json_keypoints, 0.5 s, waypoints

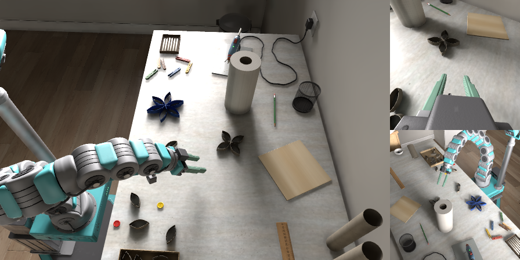R 558 68 75, 61 34 -72, 48 -88 0, 38. Camera 568 -392 895, -3 59 -81, 100 5 0
{"arm": {"points": [484.7, 27.7, 161.0, 543.8, 93.5, 74.8, 571.8, 42.5, 74.8]}}

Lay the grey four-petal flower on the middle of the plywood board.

{"arm": {"points": [540.7, 115.5, 148.3, 596.4, 184.0, 61.9, 626.8, 134.4, 61.8]}}
